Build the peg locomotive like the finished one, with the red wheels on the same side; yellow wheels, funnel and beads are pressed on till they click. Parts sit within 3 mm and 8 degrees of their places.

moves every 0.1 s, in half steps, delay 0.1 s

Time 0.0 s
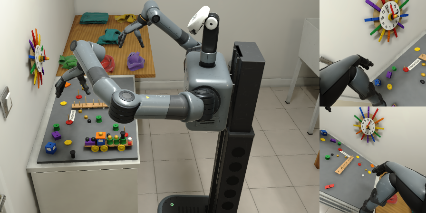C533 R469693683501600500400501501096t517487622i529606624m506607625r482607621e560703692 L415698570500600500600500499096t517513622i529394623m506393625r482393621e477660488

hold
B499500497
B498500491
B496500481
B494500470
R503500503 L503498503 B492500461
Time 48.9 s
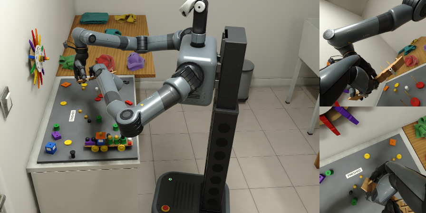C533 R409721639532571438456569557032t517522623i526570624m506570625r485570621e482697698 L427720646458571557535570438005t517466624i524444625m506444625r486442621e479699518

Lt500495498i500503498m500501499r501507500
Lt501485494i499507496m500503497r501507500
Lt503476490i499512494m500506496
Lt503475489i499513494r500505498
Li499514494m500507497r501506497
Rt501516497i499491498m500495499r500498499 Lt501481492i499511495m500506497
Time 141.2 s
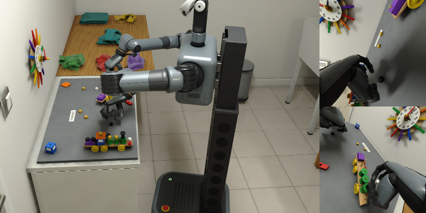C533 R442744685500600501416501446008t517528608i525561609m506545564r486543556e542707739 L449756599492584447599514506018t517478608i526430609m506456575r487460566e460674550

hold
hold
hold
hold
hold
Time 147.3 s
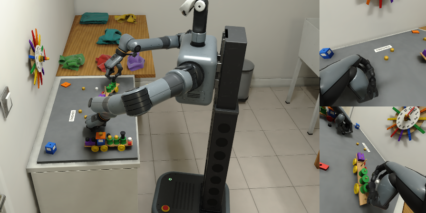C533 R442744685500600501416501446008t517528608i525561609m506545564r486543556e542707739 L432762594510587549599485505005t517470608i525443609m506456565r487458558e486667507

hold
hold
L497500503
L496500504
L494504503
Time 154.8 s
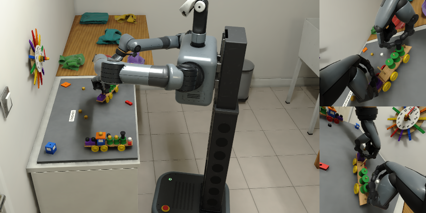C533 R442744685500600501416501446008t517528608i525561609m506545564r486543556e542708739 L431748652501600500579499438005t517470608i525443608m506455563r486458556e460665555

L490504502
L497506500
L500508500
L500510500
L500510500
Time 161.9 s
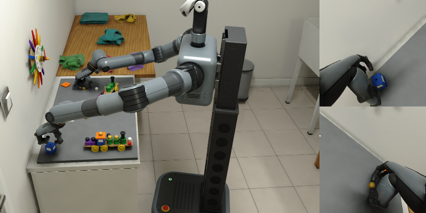C533 R398763685501600502400501495005t517529608i525559610m506544575r487540567e508720716 L387752547501600500600499493029t517485608i527422609m506456575r487460567e483666510

Rt500500499i500498498
R501496501t501503498i500497497m500500498r500500498
R507482498499498501500t502505497i500495496m500500497r500500497
R515464493499494501500m500500497
R541458484500488500500t501507498i500494498m500500497r500500497
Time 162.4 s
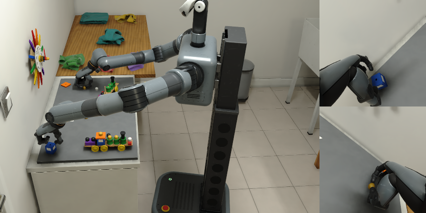C533 R400759684500600502400500493004t517530607i525558608m506544572r487540564e509719718 L387752547501600500600499493029t517485608i527422609m506456575r487460567e483666510

R565460474500484500500t501505499i500496499m500500497r500500497
R579464471500480500500t501504499m500500497
R584466468500478500500t501504498m500500497r500500497
R583466466501478499500t501505498i499495497m500500497e549486536
R584466465500478497500m500500497r500501497
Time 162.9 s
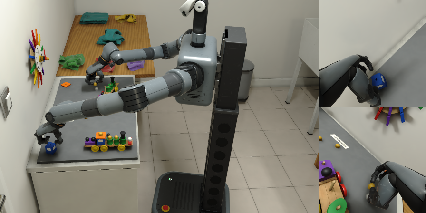C533 R422748676499600502404500473004t516530608i525557609m506544567r487541559e521717727 L387752547501600500600499493029t517485608i527422609m506456575r487460567e483666510

R579468468500480497500t502506498i500494497m500500497
R572474472499482499500r500501498
R551488480499486499500t502507497i499493496m500501498r500501498
R530504487499492499500r500501499
R511508494499496499500t502506498i500494497
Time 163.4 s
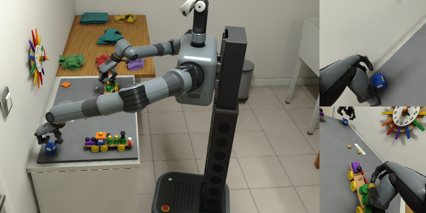C533 R436745671499600502408500462004t516530608i525557609m506545564r487542557e531715733 L387752547501600500600499493029t517485608i527422609m506456575r487460567e483666510

Rt502504499i500495498
Ri500496498m500500501r500500501
Rm500500502r500499502
Rm500499503
R496502499r500499502
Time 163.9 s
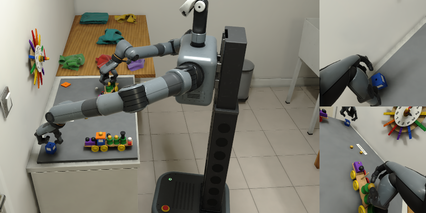C533 R437745670500600501408500461004t517530608i525557610m506544566r487541558e531715733 L387752547501600500600499493029t517485608i527422609m506456575r487460567e483666510

R493506499
R494506500
R497508500
R500510500
R501510499
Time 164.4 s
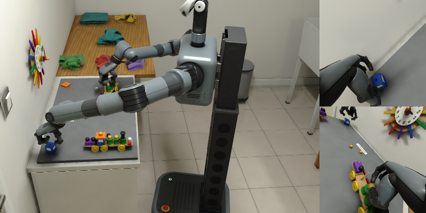C533 R435747670500600501408500461004t517530608i525557610m506544567r487541559e530716732 L387752547501600500600499493029t517485608i527422609m506456575r487460567e483666510

R501508499
R500508500
hold
hold
hold
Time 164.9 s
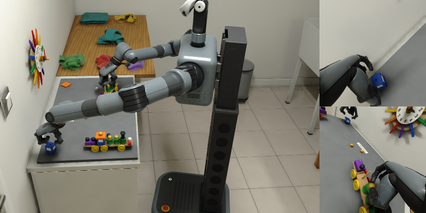C533 R436749670500600501408500461004t517530608i525557609m506544567r487541559e530716732 L387752547501600500600499493029t517485608i527422609m506456575r487460567e483666510

R500506500t502508497i500493496m500500501r500500501
R500512500t502513494i499489493
R501518501t503518492i499484490m500501499r500501499
R501524501t505521490i499482488m500501498r500501498
R501528501t506524488i498479486m500500497
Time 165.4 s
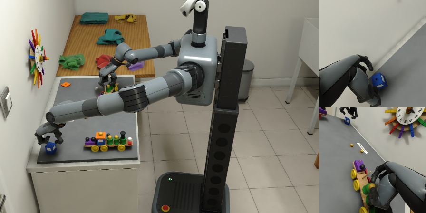C533 R436749670498600501408499461004t515531607i525557609m506545566r487542559e531717731 L388751547501600500600499493029t517485608i527422609m506456575r487460567e483666510

R500532503t506526486i498477483m500500498r500501498
R500532503t507528484i498475480m500500498
R500530503501500496500t508531481i498473477
R500522503r500500499
R500514503i498473478
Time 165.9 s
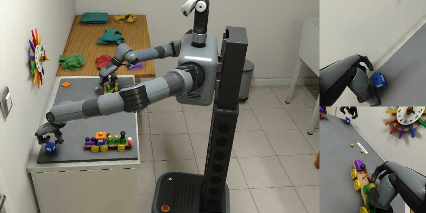C533 R436749670499600502408500461003t514531607i525557609m506545564r486543557e531717731 L388752547501600500600499493029t517485608i527422609m506456575r487460567e483666510

R500506503
R500502503
R500502503
hold
Ri498472476
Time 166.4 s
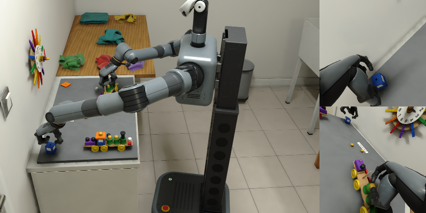C533 R436749670500600502408501461003t514532608i525557610m506545564r486543556e530717732 L387752547501600500600499493029t517485608i527422609m506456575r487460567e483666510

hold
R499502501t506524486i498477483 L500504500t501497500i500503500
Rt502509496i499491495 L499518501499500501500t500495500i499505500
R499500501t500499500i500501500 L499530501
Ri500502500 L499528501499498501500t500496500i500505500
R500500500t500498500i500503500 L500520500t500497500i499505500
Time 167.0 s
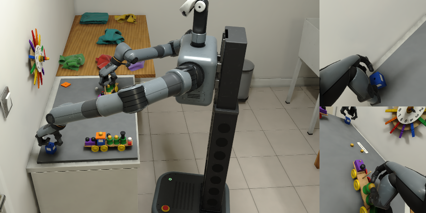C533 R436749670500600502408501461004t514531608i525558610m506545564r486543556e530717732 L387757547500600499600500494022t517480608i526428609m506456575r487460567e482668511

Rt500497500i500503500 Li499505500
R500496500t501494500i501506500m500500502r500499502 Lt500498500i499505500
R499478501500502500500t502491501i501511500m500500506r500499505 L500500500t500502500i500501500
R493458507500504500500t502488500i501514499r500498506 Lt501498499i500503498m500500499r500500499
R478450526500514500500t501489501i501514500m500500506r500498506 Lt501494498i500506497m500500497r500500497
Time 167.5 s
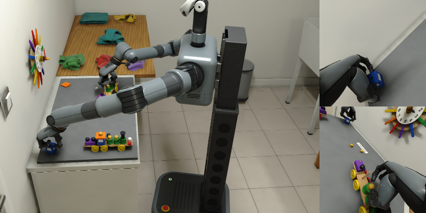C533 R435744671500600502407501462019t516521609i526570610m506544568r487541561e529715732 L387758547500600499600500494019t517480608i526432609m506456575r487460566e482668511

R462452544500524500500t501493499i501509499m500500505r500499505 L501498501t501491497i500508496
R451468556500532500500m500499505r500500504 L504480510m500500497r500500497
R447482560500534500500 L510462524t501491498i499510497m500500497r500500497
R446490561500536500500 L522462555500502500500m500500497r500500497
R446492561500536500500 L536474583m500500497r500500497
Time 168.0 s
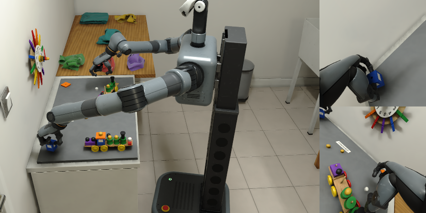C533 R422736685501600501400501490030t517515608i527578609m506543575r487540566e522712731 L390752553500600499600500494016t517477607i526432609m506456570r487460562e483665511

R446494561501536501500 L541480598m500500497r500500497e486476520
R446494561501534501500 L539482600500502500500e482478524
R447494560500534500500 L541482598m500500497r500499498e479482527
R448492556501532501500 L544482598501502499500t501490497i499510496m500500497r500499498
R460494544501526501500 L544482598
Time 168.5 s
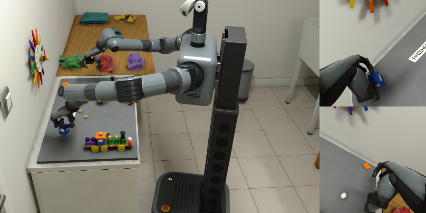C533 R408735700502600501402501520030t517515608i527578609m506543575r487541566e513710727 L399747577500600499600500492016t517477608i526433609m506456566r487459558e478659518

R471496533501520501500 L541482598499502499500
R486498517 L541482598499502499500t502490496m500499499r500499499
L542480600
L542482597500502500500e471488556
L542480597
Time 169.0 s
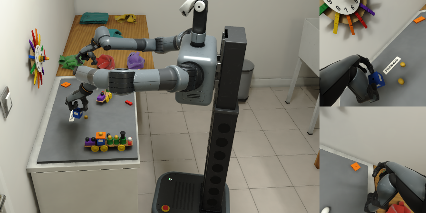C533 R403734706501600502405501531030t517515608i527578609m506543575r487541566e510710725 L410742605501600499600499491016t516477608i526433610m506455564r486458556e469657531

R500500500 L542482597501502499500
L541482598
L541482598500502500500
L544482598
L542482597500502500500
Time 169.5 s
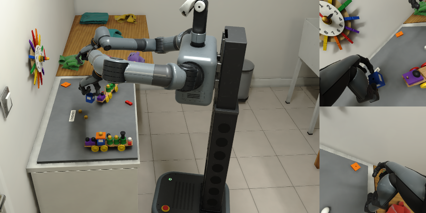C533 R403734706501600502405500531030t517515608i527578609m506543575r487541566e510710725 L423737635501600500599499489016t516477608i526433610m506455563r486458556e463656550

L542480597
L539482594500502500500
L536486586
L528498563501502501500
L516510535
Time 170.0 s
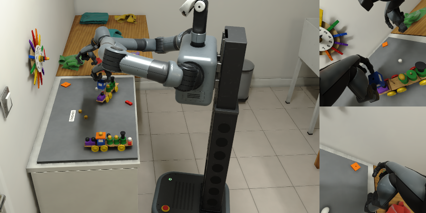C533 R403734706501600502405500531030t517515608i527578609m506543575r487541566e510710725 L432733658501600499599499488016t516477608i526433610m506455563r486458556e461657571

L506508514
hold
hold
hold
L497502500500502489500
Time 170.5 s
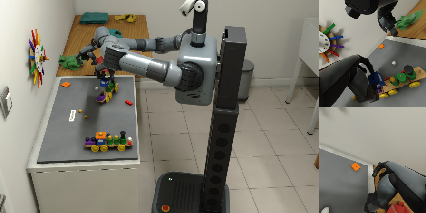C533 R403734706501600502405500531030t517515608i527578609m506543575r487541566e510710725 L433735661501600500599499487016t516477608i526433610m506455563r486458556e461657573

L493504502500502480500
L493506502500502486500
L497508500
L503508500
L503506500
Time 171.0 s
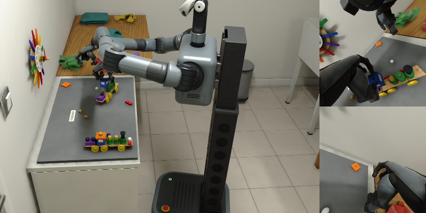C533 R403734706501600502405500531030t517515608i527578609m506543575r487541566e510710725 L432736661510600499599490486016t516477608i526433610m506455563r486458556e461660572

L500504500
hold
Lt503490496r500499500
hold
L503502500
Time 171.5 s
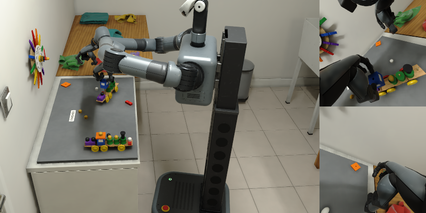C533 R403734706501600502405500531030t517515608i527578609m506543575r487541566e510710725 L432737661510600499599490486016t517477608i526433610m506455563r486457556e461661572

L501514499500498500500
L500528500
L499534501
L500534500
L500532497
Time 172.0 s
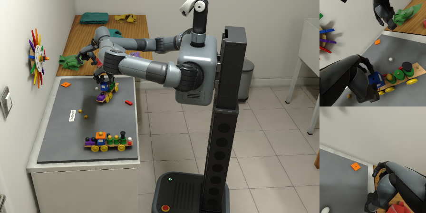C533 R403734706501600502405500531030t517515608i527578609m506543575r487541566e510710725 L432743661510600499599490487016t517477608i526433610m506455563r486457556e460664573

L501530499
L500522500
L500512500
L500506500
hold
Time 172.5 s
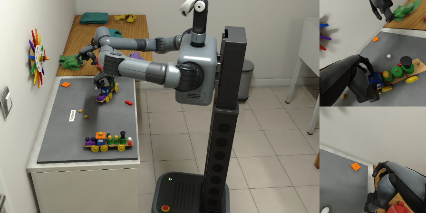C533 R403734706501600502405500531030t517515608i527578609m506543575r487541566e510710725 L432749661510600499599490487016t517477608i526433610m506455563r486457556e460666574

hold
Lt502493497i499508496
Lt501497499i500503499
Lt500501500i500499500
Lt500502500
Lt500503500i500498500
Lt500503500i500497500
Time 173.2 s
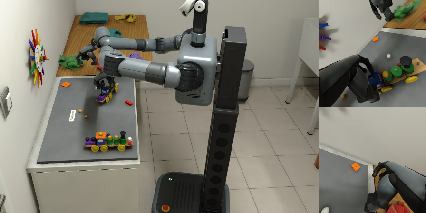C533 R403734706501600502405500531030t517515608i527578609m506543575r487541566e510710725 L432749661510600499599490487019t517479608i526431610m506455563r486457556e460666574

Lt500505500i501493500m500500502r500501502
Lm500501505r500501505
Lm500502507r500501505
Lt500500499i500499499m500501507r500501505
R497502497500502500500 Lm500500506r500501505
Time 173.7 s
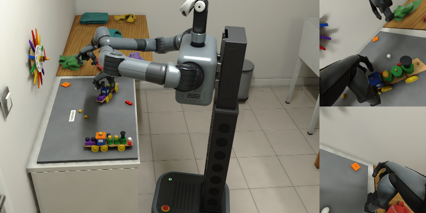C533 R403734706501600502405500531030t517515608i527578609m506543575r487541566e510710725 L432749661510600499599490487026t517483608i527425609m506457570r487458562e460666574

R483512495496506501500 Lr500501504
R466526489494512503500 L500496497t501500500r500501503
R445540482492518503500 L497478492m500500501
R430552477489522506500 L491464480500502500500m500500501
R425556477487524507500 L480482449500506503500
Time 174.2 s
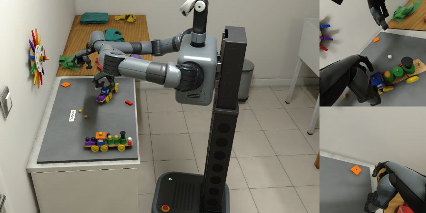C533 R391742702498600495410501543030t517515608i527578609m506543575r487541566e501712717 L431745659510600499599490486026t518483608i527425609m506456574r487460566e460664571

R423558475489526506500 L468508418501510504500
R426556475489526506500 L462526404501510504500
R432550475490522507500 L461534403501510504500
R449538484492518506500 L462536404500510506500
R467524491496512504500 L465534407500510506500
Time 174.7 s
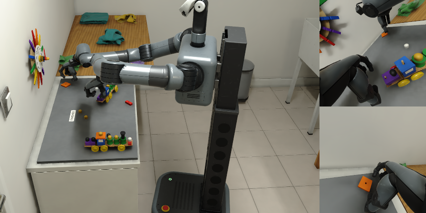C533 R373756695492599485421503561030t517515608i527578609m506543575r487541567e487710697 L422751634505600500597495477026t518483608i527425609m506456575r487460566e461664549

R484512496499506504500 L465532410500512506500e518500433
L466530414501510504500
L474522435500506503500
L482516455500504503500
L491508477
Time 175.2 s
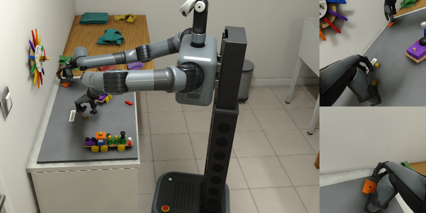C533 R370757694490598485422502563030t517515608i527578609m506543575r487541567e486709694 L414758614501600500595499469026t518483608i527425609m506456575r487460566e466665535

hold
R500500500
hold
R500502500 Lt500497500i500503500
R500516500 Lt500495500i500505500
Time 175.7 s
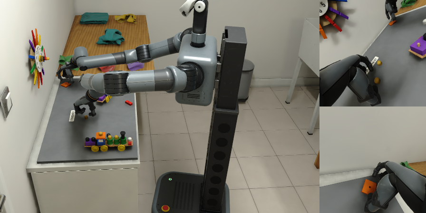C533 R370758695490598485422502563030t517515608i527578609m506543575r487541567e486709694 L414759613501600500595499469025t518482608i526426609m506456575r487460566e466665534

R500530500499500499500 L500500500
R500528500 Lt500499500i500500501
R500518500 Lt500499499i500502499m500500499
R501510501 Lt500501500i500501500m500500501
Li500502500m500500501
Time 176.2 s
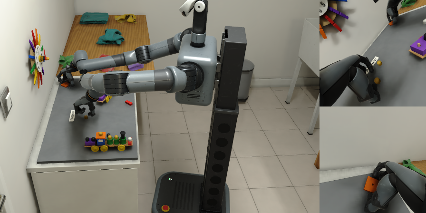C533 R370764695491598484422503563030t517515608i527578609m506543575r487541567e485710692 L414759613501600500595499469019t518478607i526430608m506456575r487460566e466665534

R501500499 Lt500496500i500505499m500500498r500500499
Lt500499500i500501500m500500499r500500501
Rt501503500i500497501 Lt500499500i500499500
Rt500505500i499495501 Lm500500501r500500501
hold
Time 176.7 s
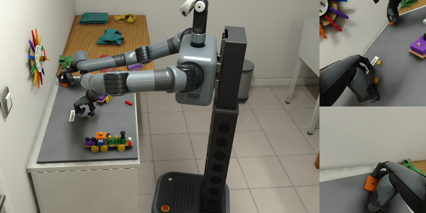C533 R370763694491598484422503563025t517518608i527575609m506543575r487541567e485710692 L414759613501600500595499469017t518477607i526431609m506456574r487460567e466665534

R500500500t500504500i499495500
Rt500503500i499494500
Rt501499499i500498499
Rt501502499i500497498m500500498r500500499
Rt501505498i500495497m500500497r500500497
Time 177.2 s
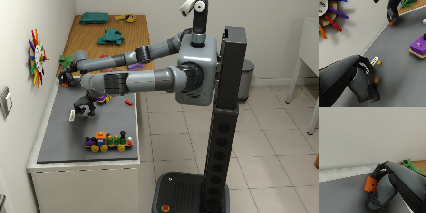C533 R370764695491598484422503563023t517519607i526572609m506543574r487541566e485710692 L414759613501600500595499469017t518477607i526431609m506456575r487460567e466665534

Rt500507499m500500497
Rt500507499i499493498m500500497r500500497
Rm500500497r500500497
Rt501507499m500500497
Rm500500497r500500497
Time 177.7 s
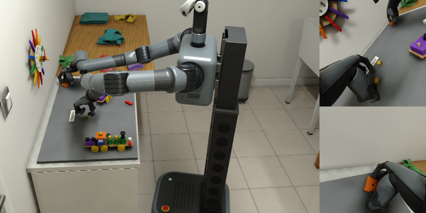C533 R370763694491598484422503563021t517520608i526572609m506543569r487541562e485710692 L414759613500600500595500469017t518477607i526431609m506456575r487460567e466665534

Rm500500497
R500498500m500500497r500500497
R503480500
R508462497m500501498r500501498e509498528
R527448484500498500500e525508546
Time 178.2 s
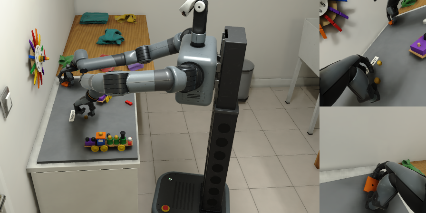C533 R372758694491598484422503563022t517520608i526571609m506544565r487541558e486710695 L414759613501600500595499469017t518477607i526431609m506456575r487460567e466665534

R549444473500494500500
R569456464500492500500t501507498m500501499r500501499
R579470457500492500500
R583478455500490500500
R584480454499490499500
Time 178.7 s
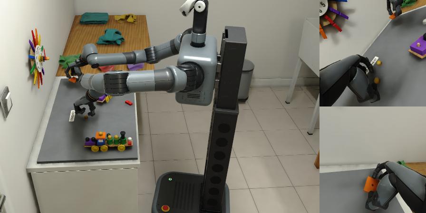C533 R392748683491598484418502557022t517520608i526571609m506545564r486542557e500719708 L414759613501600500595499469017t518477607i526431609m506456575r487460567e466665534

R583480452499490499500e546522531
R583480452500490497500
R584480454500490497500
R584478454499490499500
R583478452499490499500
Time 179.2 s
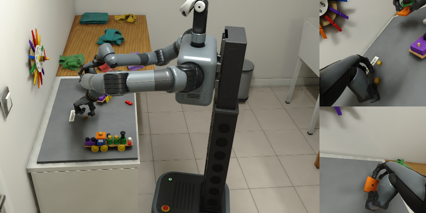C533 R413743672492598483414502550022t517520608i526571609m506545564r486542557e512725715 L414759613501600500595499469017t518477607i526431609m506456575r487460567e466665534

R581480454501490499500
R579480457501490499500e528508511
R570484460499492499500e524506510
R548498471499494499500
R527510484
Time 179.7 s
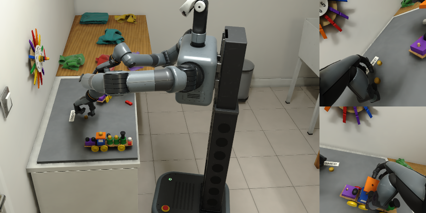C533 R432739662494598482410502544022t517520608i526571609m506545564r486542557e520728717 L414759613501600500595500469017t518477607i526431609m506456575r487460567e466665534

R513510493
hold
hold
hold
R496502501497502494500
R493506502496502490500
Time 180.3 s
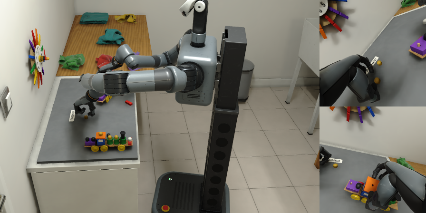C533 R434741661496598482410504544022t517520608i526571609m506545564r486542557e520728717 L414759613500600500595500469017t518477607i526431609m506456575r487460567e466665534

R496510501498502493500
R499510501
R500510500
R501510499
R501514499
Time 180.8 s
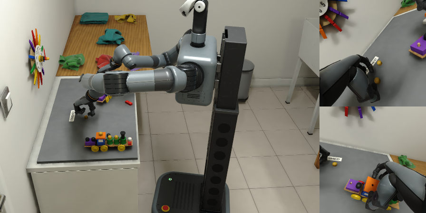C533 R433743661498598481411507544022t517520608i526571609m506545564r486542557e520729716 L414759613501600500595500469017t518477607i526431609m506456575r487460567e466665534

R500516500
R500512500
R500508500
hold
Rt501507497i500494499
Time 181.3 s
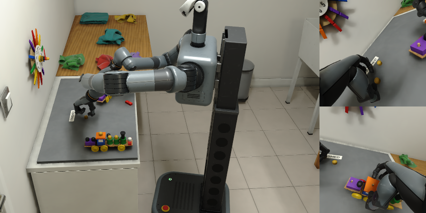C533 R433747661498598481411507544022t517520608i526571609m506545564r486542557e521730716 L414759613501600500595499469017t518477607i526431609m506456575r487460567e466665534

hold
hold
R500500500t501503499i500496499 L500514500500502500500t500495500i500505500
Rt500499500i500499499 L500528500
Rt500498500i500500499 L500528500
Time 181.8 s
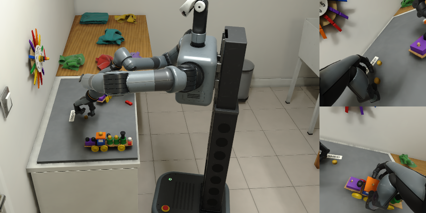C533 R433747661498598481411507544022t517520608i526572609m506545564r486542557e521730716 L414762613501600500595499468012t518474608i526434609m506456575r487460567e465667535

Rt500498500i500502499 L500518500i500505500
Rt500497500i500503500 L500508500t500498500
R501496501t500497500i500503500 Li500505500
R506480508501496501500t500496501i500505501m500499504r500499504 Lt500497500i500505500
R512466520503490500500m500500506r500499505 Lt500497500i500505500
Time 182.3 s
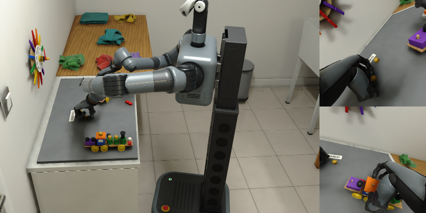C533 R434745662498598481410507544028t516516608i527576609m506545565r487542557e522729717 L414764613501600500595499468006t518471608i525440609m506456575r487460567e465668536

R522468541506480500500t501498501m500500506r500499505 Lt500500499i500501499
R530478563507472501500m500500506r500499505 L501498501t500497498i500502498m500500498r500500498
R536484572509468503500m500499505r500499505e571466559 L503480503t501495497i500504497m500500497r500500497
R539486572509466503500m500499504 L506458511m500500497r500500497
R538486570509466503500r500500502 L513450535t501494499i500506498m500500497r500500497
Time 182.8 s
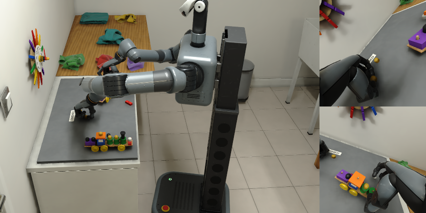C533 R440739676501599487403504523031t517514609i527579609m506544573r487540565e536721730 L414761614500600500595500468005t517470607i525441608m506456572r487460565e465666535

R538488570509466503500 L525452558m500500497r500500497
R538488573510466501500 L531458577m500500497r500500497
R538488573510466501500 L535464584t501494498i499506497m500500497r500500497
R536488572510466501500 L535466587
R535488567509468503500 L536466586m500500497r500499497
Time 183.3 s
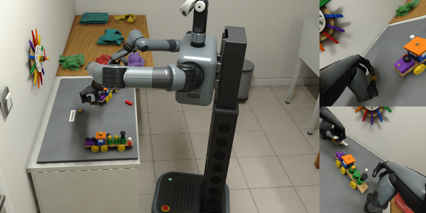C533 R451736699501600497401501487031t517514609i527579609m506544575r487540566e556711738 L422749635501600500595499468004t517470608i525442609m506456568r487460560e462662547

R528490555507474501500 L535466584
R519492538506482500500 L534468583m500500497r500499498
R510496521503490500500 L532470582t502493498i500507497m500499498r500499499
L531474572m500499498r500499499
L522490549r500499499
